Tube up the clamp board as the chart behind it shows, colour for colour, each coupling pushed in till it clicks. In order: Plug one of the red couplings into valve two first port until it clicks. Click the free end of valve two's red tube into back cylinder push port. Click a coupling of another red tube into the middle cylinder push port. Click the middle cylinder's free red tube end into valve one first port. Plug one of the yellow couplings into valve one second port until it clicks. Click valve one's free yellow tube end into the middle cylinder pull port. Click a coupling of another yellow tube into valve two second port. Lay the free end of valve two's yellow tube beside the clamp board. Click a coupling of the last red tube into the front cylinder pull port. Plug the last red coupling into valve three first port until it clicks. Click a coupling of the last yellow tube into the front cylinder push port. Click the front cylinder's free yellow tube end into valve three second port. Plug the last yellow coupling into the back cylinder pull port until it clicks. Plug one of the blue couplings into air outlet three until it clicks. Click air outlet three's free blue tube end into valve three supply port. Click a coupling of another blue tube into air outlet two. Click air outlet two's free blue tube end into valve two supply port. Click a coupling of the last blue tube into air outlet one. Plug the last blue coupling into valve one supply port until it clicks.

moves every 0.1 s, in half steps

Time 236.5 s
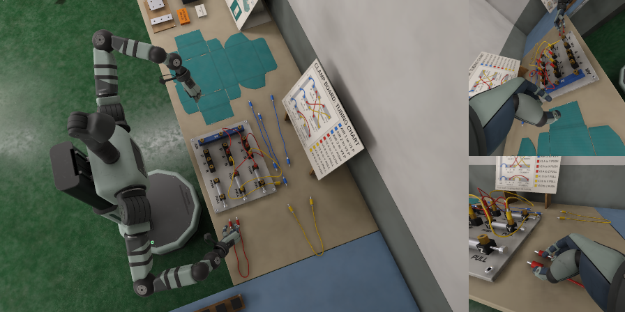C570 R479896316485569570598500521013t513521604i513557606m506536562r492534556e398864256 L438853453500600500428500569013t512478604i513443606m506463562r492466555e355792486

R497530507
R498516501
R497504499
hold
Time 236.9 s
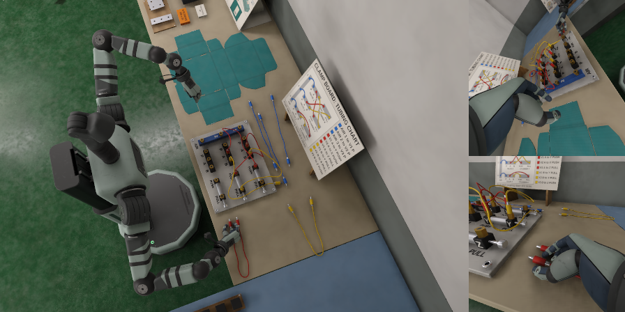C570 R479900317485569571598499521013t514521604i513557606m506536562r492534556e398865256 L438853453500600500428500569013t512478604i513443606m506463562r492466555e355792486

Rt498500500
Rt498501500i499498500
R497504499t499504500i500494500
hold
R496506501t499505500i501493500
Rt499504500i501492499
